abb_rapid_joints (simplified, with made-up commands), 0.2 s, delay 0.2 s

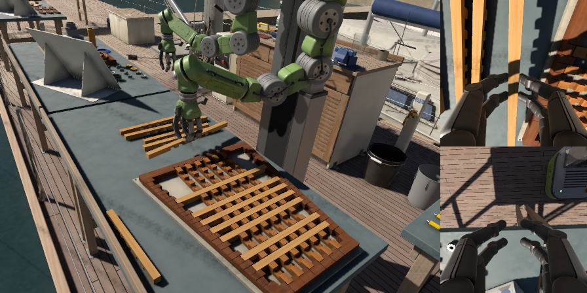R joints 72 -11 72 50 124 143 -39, 215 -608 85, 0 0 -100, 0 100 0, 23, tips 18 -19 146, 18 19 146, -18 19 146, -18 -19 146. L joints -20 -8 59 61 122 146 63, 483 49 61, 0 0 -100, -19 98 0, 11, tips 18 13 145, 18 -14 146, -18 -14 146, -18 13 146. Torso joints 743. Base. Camera 992 885 633, -53 -67 -52, -81 58 7
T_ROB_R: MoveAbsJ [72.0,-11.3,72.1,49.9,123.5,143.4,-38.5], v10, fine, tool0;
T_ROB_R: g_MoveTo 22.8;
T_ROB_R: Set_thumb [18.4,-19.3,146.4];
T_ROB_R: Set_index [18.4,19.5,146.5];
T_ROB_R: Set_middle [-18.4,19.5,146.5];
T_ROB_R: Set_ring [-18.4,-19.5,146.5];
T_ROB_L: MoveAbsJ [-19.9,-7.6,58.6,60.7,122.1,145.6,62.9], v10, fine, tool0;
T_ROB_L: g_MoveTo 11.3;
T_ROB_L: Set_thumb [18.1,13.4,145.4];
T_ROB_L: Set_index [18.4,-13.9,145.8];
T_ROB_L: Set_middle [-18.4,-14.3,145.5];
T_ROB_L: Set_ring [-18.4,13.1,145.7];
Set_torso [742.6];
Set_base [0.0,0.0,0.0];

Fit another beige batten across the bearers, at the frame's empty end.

T_ROB_R: MoveAbsJ [72.0,-11.3,72.1,50.0,123.5,143.5,-38.5], v10, fine, tool0;
T_ROB_R: g_MoveTo 22.6;
T_ROB_R: Set_thumb [18.4,-19.5,147.2];
T_ROB_R: Set_index [18.4,19.0,146.9];
T_ROB_R: Set_middle [-18.4,19.0,146.9];
T_ROB_R: Set_ring [-18.4,-19.0,146.9];
T_ROB_L: MoveAbsJ [-15.3,-9.1,64.3,56.1,117.4,147.8,51.9], v200, fine, tool0;
T_ROB_L: g_MoveTo 0.2;
T_ROB_L: Set_thumb [18.2,-9.9,132.8];
T_ROB_L: Set_index [18.4,23.0,123.1];
T_ROB_L: Set_middle [-18.4,21.9,123.2];
T_ROB_L: Set_ring [-18.4,-23.1,123.2];
Set_base [0.0,0.1,0.0];
